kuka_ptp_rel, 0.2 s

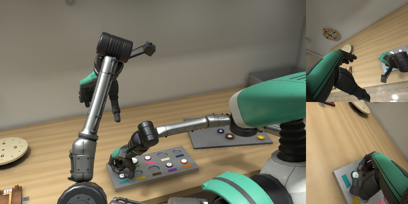R joints 103 -6 -88 70 -124 72 -118, 568 204 861, 0 1 -100, 94 33 0, 11, tips 18 28 106, 17 65 108, 7 44 70, -10 41 62, -21 39 56. L joints 121 59 -49 102 84 -114 38, 467 285 1185, 0 0 -100, -100 0 0, 96, tips 15 12 123, 21 -106 124, 4 -106 125, -13 -107 122, -28 -104 102. Torso joints 148. Base. Camera -242 613 1578, 75 -50 -44, -57 -82 -3

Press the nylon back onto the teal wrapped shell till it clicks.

R: PTP_REL {A1 0.15, A2 -0.23, A3 0.09, A4 -0.20, A5 0.12, A6 0.12, A7 -0.03}
R: GRIP(7.7)
R: SET_thumb({thumb_x -1.0, thumb_y 2.0, thumb_z -0.2})
R: SET_index({index_x -0.4, index_y -2.3, index_z 0.0})
R: SET_middle({middle_x 0.0, middle_y -0.1, middle_z 1.6})
